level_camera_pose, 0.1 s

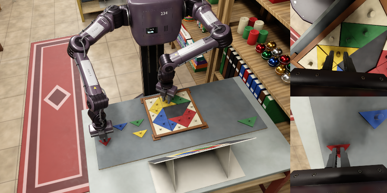R -266 1116 721, 0 100 0, 97 0 24, 8. L 66 1111 969, 0 100 0, 86 0 -52, 24. Base. Camera 1153, -4 74 67, 100 5 0
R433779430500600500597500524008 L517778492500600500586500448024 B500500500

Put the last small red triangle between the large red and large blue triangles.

R435774431500600500596500529006 L518773492500600500586500449024
